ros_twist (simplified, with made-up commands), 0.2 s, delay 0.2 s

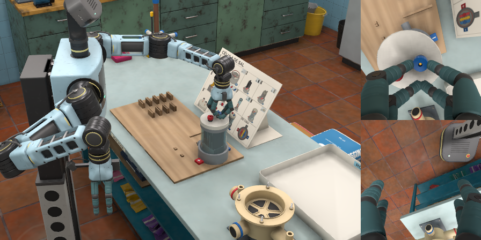R 132 -491 318, 0 0 -100, 0 100 0, 112, tips 19 -66 131, 19 66 131, -19 66 131, -19 -66 131. L 577 66 226, -1 1 -100, 99 10 -1, 17, tips 18 16 130, 19 -18 131, -19 -5 127, -19 6 127. Base. Camera 248 -1570 1248, 8 84 -53, 100 -10 0

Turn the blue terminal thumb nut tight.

right_twist: {linear: {x: 0.000, y: 0.000, z: 0.000}, angular: {x: 0.00, y: 0.00, z: 0.00}}
right_gripper: {position: 0.112}
right_thumb: {thumb_x: 0.000, thumb_y: 0.000, thumb_z: 0.000}
right_index: {index_x: 0.000, index_y: 0.000, index_z: 0.000}
right_middle: {middle_x: 0.000, middle_y: 0.000, middle_z: 0.000}
right_ring: {ring_x: 0.000, ring_y: 0.000, ring_z: 0.000}
left_twist: {linear: {x: 0.000, y: 0.000, z: 0.000}, angular: {x: 0.00, y: 0.00, z: 0.00}}
left_gripper: {position: 0.019}
left_thumb: {thumb_x: 0.000, thumb_y: 0.081, thumb_z: 0.025}
left_index: {index_x: 0.000, index_y: -0.127, index_z: 0.046}
left_middle: {middle_x: 0.000, middle_y: -0.071, middle_z: 0.031}
left_ring: {ring_x: 0.000, ring_y: 0.071, ring_z: 0.031}
cmd_vel: {linear: {x: 0.000, y: 0.000}, angular: {z: 0.00}}
